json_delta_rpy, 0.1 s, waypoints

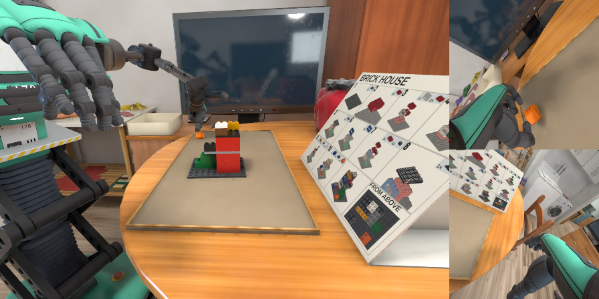R 498 -117 239, 0 0 -100, 100 -1 0, 96, tips 15 -12 123, 21 106 124, 4 107 126, -13 107 122, -28 104 102. L 287 499 40, -16 -7 -98, 39 -92 0, 23, tips 16 -20 106, 17 -73 107, 6 -44 74, -10 -40 66, -21 -39 60. Base. Camera 778 -288 287, -40 85 -34, 91 42 -3

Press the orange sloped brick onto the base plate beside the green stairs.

{"right": {"position": {"x": 0.0, "y": -0.2, "z": -0.5}, "rotation": {"roll": -0.2, "pitch": 0.1, "yaw": 0.1}, "thumb": {"thumb_x": -0.1, "thumb_y": 0.0, "thumb_z": 0.0}, "middle": {"middle_x": 0.0, "middle_y": -0.2, "middle_z": 0.0}, "ring": {"ring_x": 0.0, "ring_y": -0.1, "ring_z": 0.0}}, "left": {"position": {"x": 0.1, "y": -0.5, "z": -2.6}, "rotation": {"roll": 0.0, "pitch": 0.1, "yaw": -0.1}, "thumb": {"thumb_x": 0.0, "thumb_y": 0.1, "thumb_z": 0.0}, "index": {"index_x": -0.2, "index_y": 0.0, "index_z": -0.1}, "middle": {"middle_x": 0.0, "middle_y": 0.0, "middle_z": -0.9}, "ring": {"ring_x": -0.1, "ring_y": 0.0, "ring_z": 0.0}, "little": {"little_x": -0.4, "little_y": -0.5, "little_z": -1.7}}, "base": {"forward": -0.1, "left": 0.5, "turn_left": 0.0}}
